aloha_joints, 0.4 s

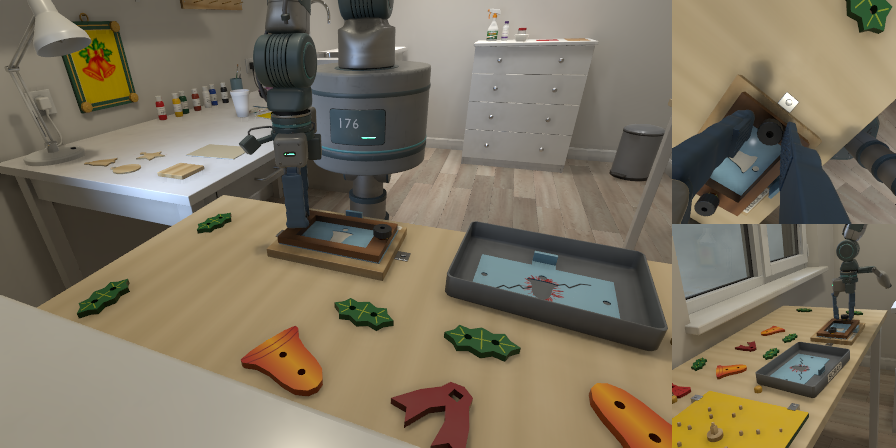R joints 3 52 106 0 22 -108, 551 -23 45, 0 0 -100, -97 -25 0, 38. Torso joints 252. Base. Camera 1124 206 340, -85 -24 -47, -25 97 -3
[0.044, 0.902, 1.858, 0.006, 0.382, -1.877, 0.42, 0.252, 0.000, 0.000, 0.000]

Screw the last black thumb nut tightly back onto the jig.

[0.058, 0.909, 1.836, -0.008, 0.400, -2.488, 0.36, 0.252, 0.000, 0.000, 0.000]
